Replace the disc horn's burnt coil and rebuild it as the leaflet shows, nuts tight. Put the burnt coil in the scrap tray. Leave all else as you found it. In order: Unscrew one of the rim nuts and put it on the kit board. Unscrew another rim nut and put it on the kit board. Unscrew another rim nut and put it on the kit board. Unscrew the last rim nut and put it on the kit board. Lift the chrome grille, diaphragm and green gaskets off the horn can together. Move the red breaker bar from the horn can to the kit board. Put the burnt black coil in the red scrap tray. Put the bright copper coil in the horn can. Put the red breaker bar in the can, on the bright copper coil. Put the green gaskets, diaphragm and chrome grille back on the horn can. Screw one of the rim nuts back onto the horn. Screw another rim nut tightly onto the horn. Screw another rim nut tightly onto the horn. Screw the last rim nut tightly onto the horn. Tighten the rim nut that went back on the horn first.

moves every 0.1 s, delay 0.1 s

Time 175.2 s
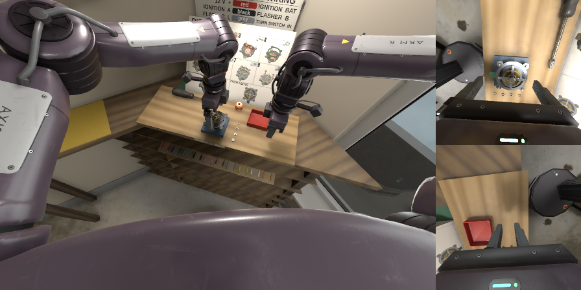C560 R546626337500600501468500405026e604532297 L497625356500600500533500595110e445534306

hold
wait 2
R498499499 L497500499
R497499499 L496500499
hold
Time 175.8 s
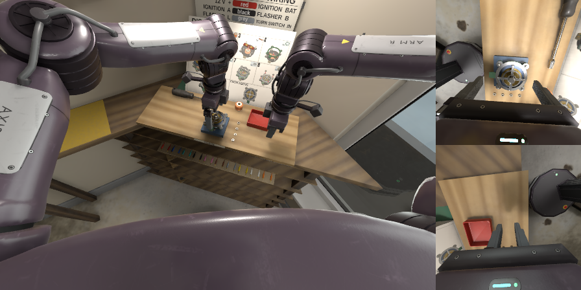C560 R546626337500600501468500405026e604532297 L497625356500600500533500594110e445534307

hold
hold
hold
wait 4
L500504498
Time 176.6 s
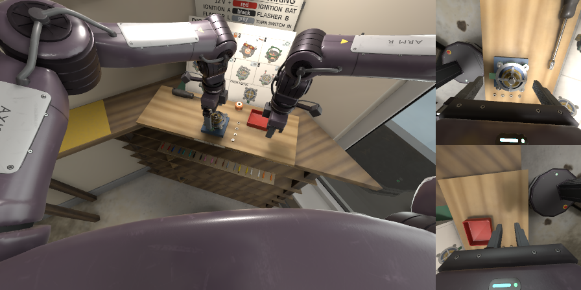C560 R546626337500600501468500405026e604532297 L497626356500600500533500594110e445534307

L501510498
L501514498
L500514498
L499512498
